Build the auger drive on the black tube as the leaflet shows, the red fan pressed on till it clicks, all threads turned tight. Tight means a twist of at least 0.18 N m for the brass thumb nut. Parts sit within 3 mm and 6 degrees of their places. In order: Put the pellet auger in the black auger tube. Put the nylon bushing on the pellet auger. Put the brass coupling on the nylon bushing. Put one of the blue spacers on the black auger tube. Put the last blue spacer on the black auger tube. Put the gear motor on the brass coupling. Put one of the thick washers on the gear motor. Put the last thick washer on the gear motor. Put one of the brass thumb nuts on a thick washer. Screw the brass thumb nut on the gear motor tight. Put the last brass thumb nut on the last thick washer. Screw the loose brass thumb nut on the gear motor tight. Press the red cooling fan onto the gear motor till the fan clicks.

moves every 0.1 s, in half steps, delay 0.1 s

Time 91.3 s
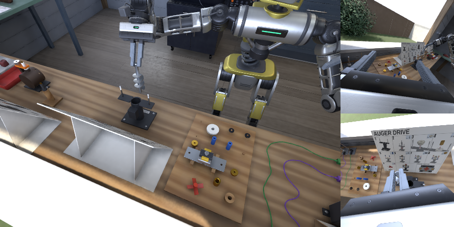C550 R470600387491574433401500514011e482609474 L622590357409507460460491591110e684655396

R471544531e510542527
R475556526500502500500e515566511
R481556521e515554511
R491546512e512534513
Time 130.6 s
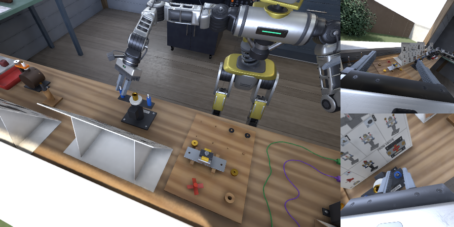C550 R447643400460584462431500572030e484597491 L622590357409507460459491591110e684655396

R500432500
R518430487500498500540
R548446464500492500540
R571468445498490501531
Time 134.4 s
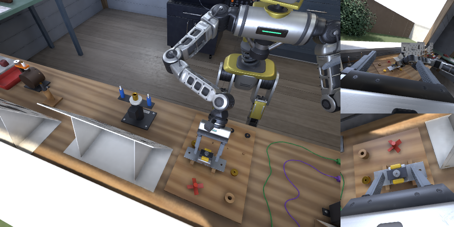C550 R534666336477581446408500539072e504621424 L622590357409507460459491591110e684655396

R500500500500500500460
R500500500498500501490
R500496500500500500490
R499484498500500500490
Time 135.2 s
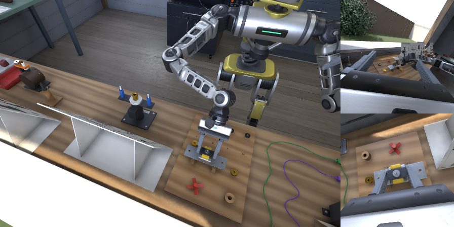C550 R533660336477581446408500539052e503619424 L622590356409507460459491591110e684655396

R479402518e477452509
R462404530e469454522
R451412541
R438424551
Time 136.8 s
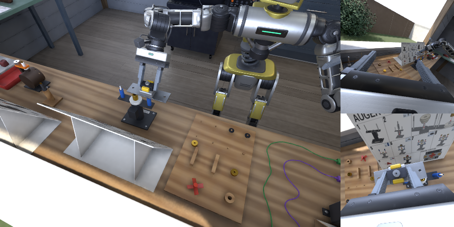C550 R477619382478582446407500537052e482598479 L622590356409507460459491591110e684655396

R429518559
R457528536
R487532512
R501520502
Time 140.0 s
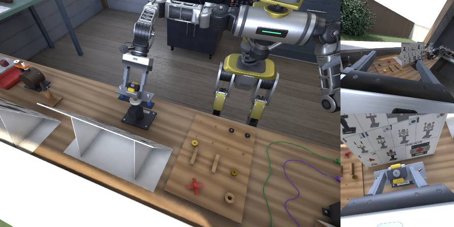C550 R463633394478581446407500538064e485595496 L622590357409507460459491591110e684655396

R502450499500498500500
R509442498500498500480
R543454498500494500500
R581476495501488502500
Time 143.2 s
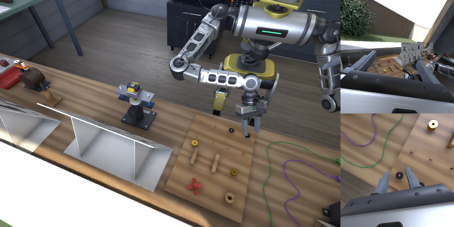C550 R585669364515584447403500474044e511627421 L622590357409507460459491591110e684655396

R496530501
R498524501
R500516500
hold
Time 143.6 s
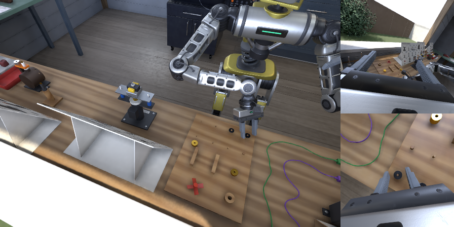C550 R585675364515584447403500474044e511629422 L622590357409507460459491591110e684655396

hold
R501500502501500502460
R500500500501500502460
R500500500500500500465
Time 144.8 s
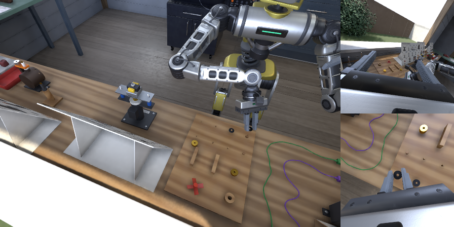C550 R582660365510584446402500483023e510625420 L622590356409507460459491591110e684655396

R441416511500520500500e467450509
R431426514500522500500
R419438515501522502500
R411450518501520502500
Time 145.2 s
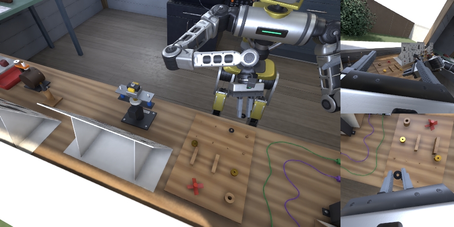C550 R569643367501584445400500499023e504615422 L622590357409507460459491591110e684655396

R405460520500520500500
R401466521500520500500
R401472521500522500500
R399478522500522500500
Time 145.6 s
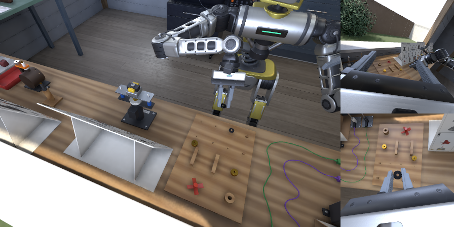C550 R547634372492584446401500514023e493609435 L622590357409507460459491591110e684655396

R398484523501520502500
R398486523501520502500
R398488520500522500500
R397492521500522500500
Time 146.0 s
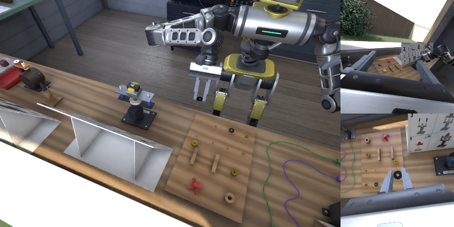C550 R525630377484584448405500530023e485606452 L622590357409507460459491591110e684655396

R398496523500520500500
R398498523500520500500
R398502523501522502500
R398504523501522502500
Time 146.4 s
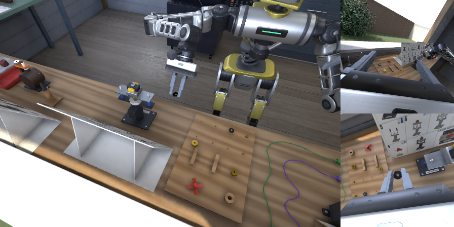C550 R502629382476584451411500545023e482603468 L622590357409507460459491591110e684655396

R399506522498520501500
R407510521500518500500
R430510517500514500500
R458508511500510500500
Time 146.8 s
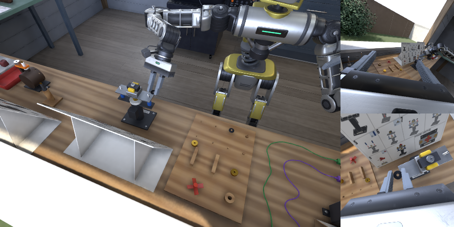C550 R481631387469584456418500557023e482601479 L622590357409507460459491591110e684655396

R481504504
hold
R500500500
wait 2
R500508500
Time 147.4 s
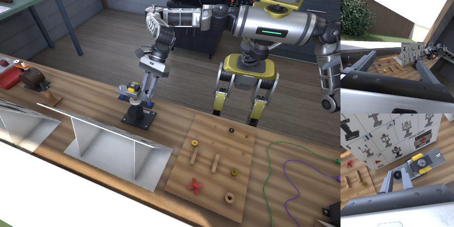C550 R477632388468584457420500560023e482600481 L622590357409507460459491591110e684655396

R501514502498500501500
R501518502
R500518500
R499516498
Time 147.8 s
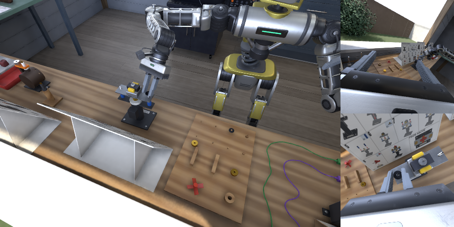C550 R477635388467584456420500560023e482600482 L622590357409507460459491591110e684655396

R500514500
R501510502
hold
hold
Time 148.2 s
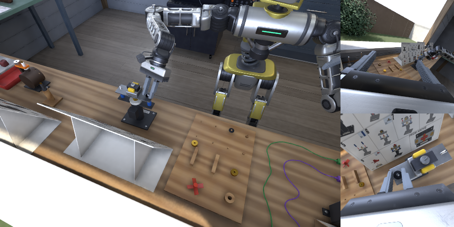C550 R477637388467584456420500560023e482601483 L622590357409507460459491591110e684655396

hold
R500500500500500500511
hold
hold
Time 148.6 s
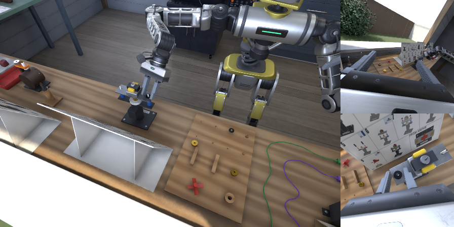C550 R477638388467584456420500560034e482601483 L622590357409507460459491591110e684655396

hold
R502490499
R504474499500498500500
R528472501500492500510
R568482505500484500500
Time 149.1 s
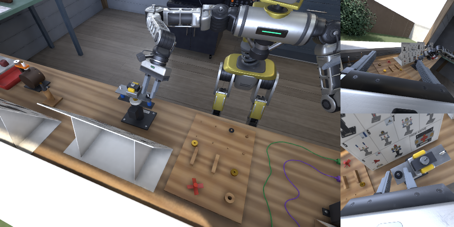C550 R477635388467584456420500559034e482601482 L622590356409507460459491591110e684655396

R597496503503480500500
R609512499502478499500e497502475
R610522494500476500500
R606528489500476500500
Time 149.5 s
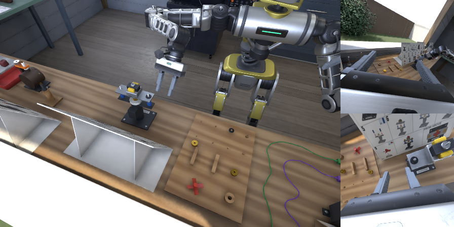C550 R496634388474584452412500547044e482601480 L622590356409507460459491591110e684655396

R605534485502476499500
R606536482502476499500
R603538479502476499500
R601540475502476499500
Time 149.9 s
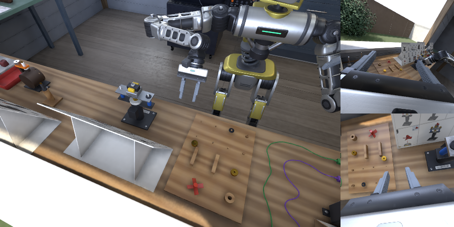C550 R520641385483584449405499530044e482606467 L622590357409507460459491591110e684655396

R600542471500476500500e522534419
R597546471500476500500
R595548470500476497500
R595552470500476497500
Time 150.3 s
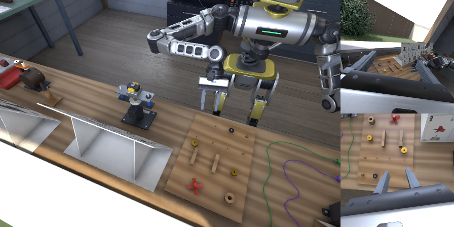C550 R542650379493584447401499513044e487615449 L622590357409507460459491591110e684655396

R590556471500476500500
R585560474500478500500
R567554480500480500500
R546540488499486498500
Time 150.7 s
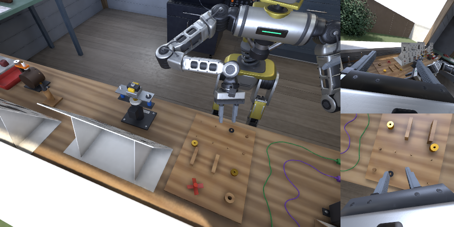C550 R562663373502585447400500495044e497625435 L622590356409507460459491591110e684655396

R524524495499492498500
R509510498
hold
hold
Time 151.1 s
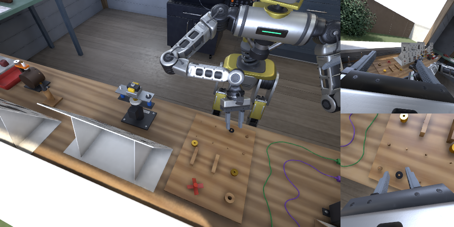C550 R569669371507585447401500488044e501628433 L622590357409507460459491591110e684655396

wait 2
R497512500
R497526500
R497530500501500502500
R499524498
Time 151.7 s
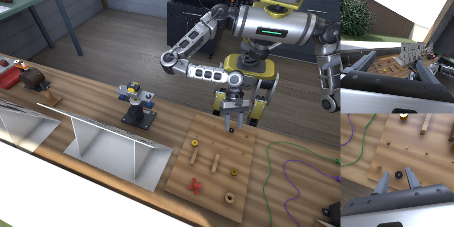C550 R569672371507585447401500487044e501630433 L622590357409507460459491591110e684655396

R500514500
hold
hold
R500500500500500500460
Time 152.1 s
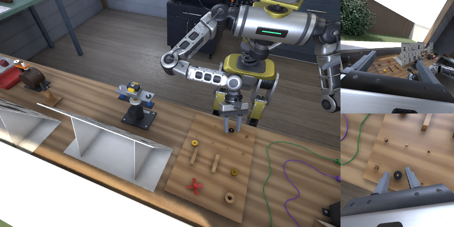C550 R569675371506585448401500488044e501631434 L622590357409507460459491591110e684655396

R500500500500500500460
R500500500500500500460
R500500500500500500490
R500498500500500500490
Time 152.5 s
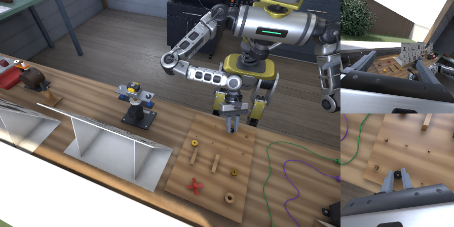C550 R569675371506585448401500487022e501631434 L622590357409507460459491591110e684655396

R500484500500502500490
R498466501e496480491
R494438505500504500500e491468487
R484416509500508500500e487460489
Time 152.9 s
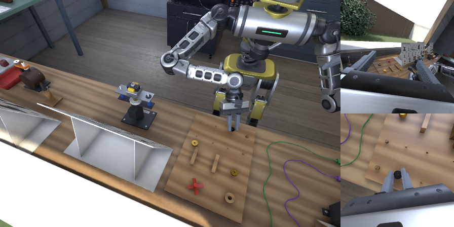C550 R569671371506585447401500488021e501629433 L622590356409507460459491591110e684655396

R473408517502510499500
R459408525502512499500
R445416533500512500500
R434426536500510500500
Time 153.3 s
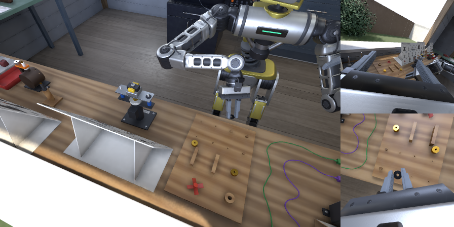C550 R563652375503585447400500496021e497620433 L622590356409507460459491591110e684655397

R426436537500510500500
R420444539501512502500
R412452540501512502500
R408458537500510500500
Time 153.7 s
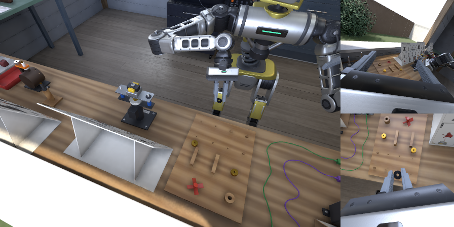C550 R547637383498585447400500504021e487611447 L622590357409507460459491591110e684655397

R406464537500510500500
R403468534500512500500
R401472531500512500500
R400476529501510502500
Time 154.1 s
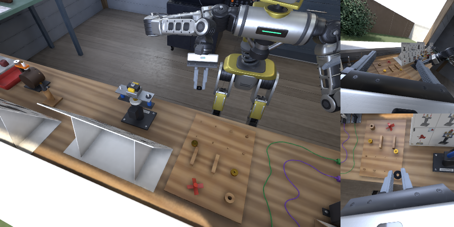C550 R526629392494585447401500512021e482603471 L622590357409507460460491591110e684655397

R397480526501510502500
R397482521500512500500
R395484520500512500500
R394488518500512500500
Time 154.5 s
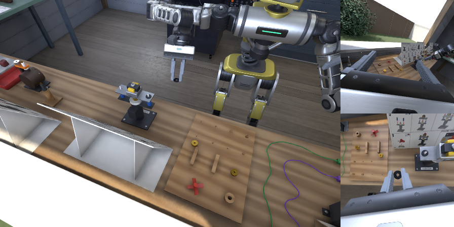C550 R503624397490585448402500520021e484596491 L622590357409507460459491591110e684655396

R393490514500512500500
R393492509500512503500e505498516
R393494507500512503500e501506504
R394496504500510500500
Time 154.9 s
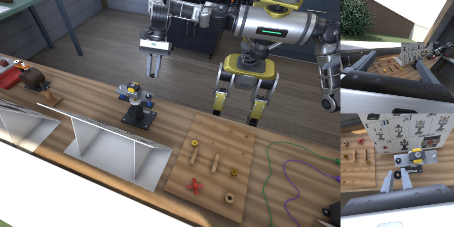C550 R480622401485585449404500529021e486593498 L622590357409507460459491591110e684655396

R394502498500510500500
R396508494500512500500
R412528492500510503500
R434546491500508503500
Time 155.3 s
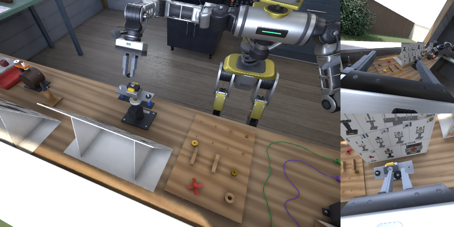C550 R456622401482585451407501536021e485595495 L622590357409507460459491591110e684655396

R465548493
R490538497
R502522499
hold
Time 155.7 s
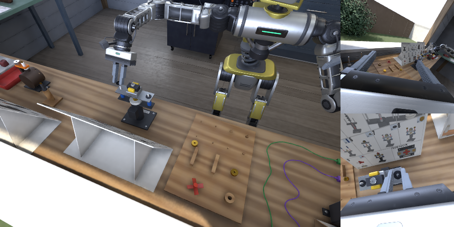C550 R447631400479585451408500539021e484596493 L622590356409507460459491591110e684655396

hold
hold
R501506502
R500514503
R500518503
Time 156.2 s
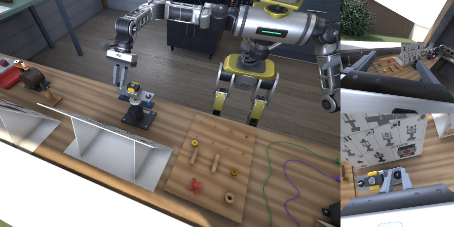C550 R447633400479585451408500539021e485596493 L622590357409507460459491591110e684655396

R500518500
R500516500
R500514500
hold
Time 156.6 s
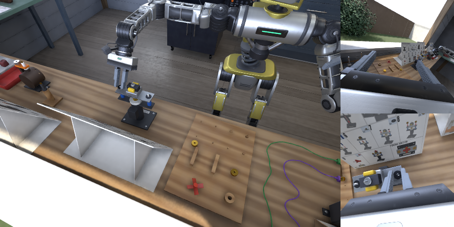C550 R447636400479585451408500540021e485595494 L622590357409507460459491591110e684655396

hold
hold
R500500500500500500513
hold
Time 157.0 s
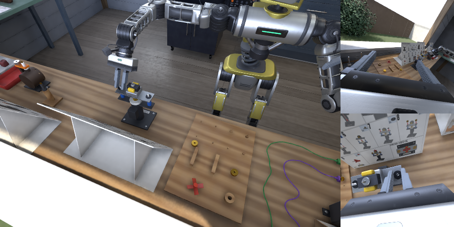C550 R447637400479585451408500540021e485595494 L622590357409507460459491591110e684655396

hold
hold
R500492500
R500474500
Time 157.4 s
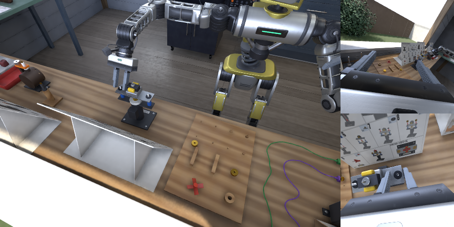C550 R447637400479585451408500540034e485595494 L622590357409507460459491591110e684655396

R502448499
R503418498
R519414486499498498514
R551434465499494498500
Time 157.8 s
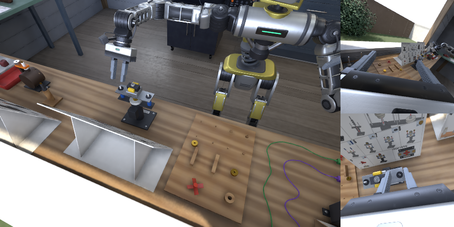C550 R448623400479585451408500539035e484596492 L622590357409507460459491591110e684655396

R575460447500492500500
R587484439498490501500
R593502437498490501500
R593512437497492500500e493508450
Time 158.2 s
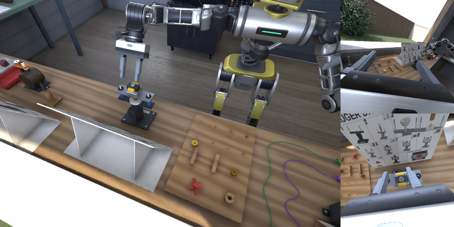C550 R465616388482584449406500533048e482598483 L622590356409507460459491591110e684655396

R591518438497492500500
R589520439498490501500
R591526438498490501500
R589528439497490500500
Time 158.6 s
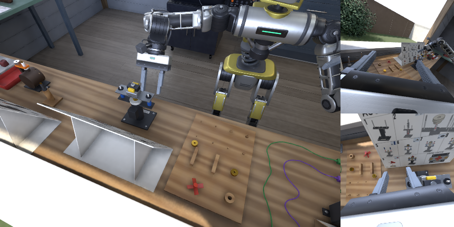C550 R485620374485583447404500527048e482601471 L622590357409507460459491591110e684655396

R588528440499490498500
R588532440499490498500
R588534440497490500500
R588536440498490501500
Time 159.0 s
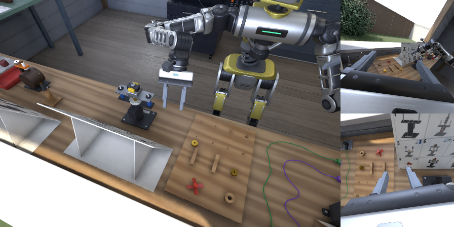C550 R505627360490583445402501520048e484606455 L622590356409507460459491591110e684655396

R586538442498492501500
R586542444497492500500
R583544444497490500500e535518440
R583548444497490500500
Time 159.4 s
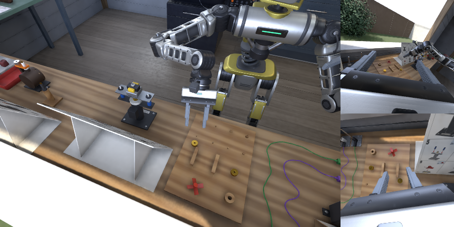C550 R524636348493582443401501513048e491611440 L622590356409507460459491591110e684655396

R581550445497492500500
R580554446498492501500
R578558448498490501500
R575564450497490500500
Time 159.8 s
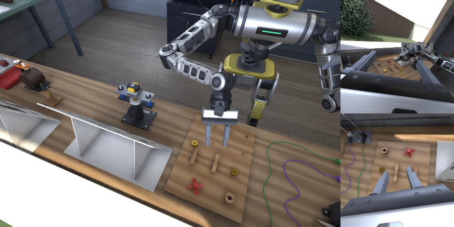C550 R542648335497582442400500506048e501616426 L622590357409507460459491591110e684655396

R570568453497490500500
R567570456497490500500
R556562464497492500500
R537546476
